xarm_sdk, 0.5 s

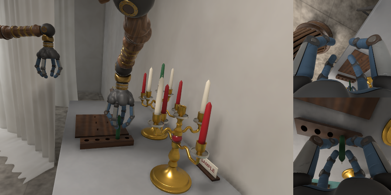R 606 -261 112, -1 0 -100, 57 -82 -1, 35, tips 0 -28 179, 28 0 179, 0 27 179, -28 0 179. L 471 360 259, 0 0 -100, 66 75 0, 59, tips 0 40 179, 39 0 179, 0 -39 179, -39 0 179. Camera 93 -936 468, 69 68 -24, 71 -69 11
right.set_servo_cartesian([606.3, -261.0, 112.4, -179.6, 0.2, 34.8])
right.set_gripper_position(153)
right.move_thumb(0.0, -27.7, 179.0)
right.move_index(28.3, 0.4, 178.9)
right.move_middle(-0.2, 27.1, 178.6)
right.move_ring(-27.5, 0.3, 178.7)
left.set_servo_cartesian([471.3, 359.9, 258.7, -180.0, 0.3, 138.7])
left.set_gripper_position(258)
left.move_thumb(0.0, 39.7, 178.7)
left.move_index(39.4, 0.0, 178.9)
left.move_middle(0.0, -39.3, 178.9)
left.move_ring(-39.3, 0.0, 178.9)

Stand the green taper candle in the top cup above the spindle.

right.set_servo_cartesian([606.5, -261.2, 104.8, -180.0, 0.1, 35.0])
right.set_gripper_position(118)
right.move_thumb(0.0, -22.7, 179.0)
right.move_index(23.3, 0.4, 178.9)
right.move_middle(-0.2, 23.1, 178.6)
right.move_ring(-22.5, 0.3, 178.7)
left.set_servo_cartesian([471.0, 360.1, 258.5, -179.9, 0.3, 138.7])
left.move_thumb(0.0, 40.5, 178.6)
left.move_index(39.3, 0.0, 178.9)
left.move_middle(0.0, -39.2, 178.9)
left.move_ring(-39.3, 0.0, 179.0)
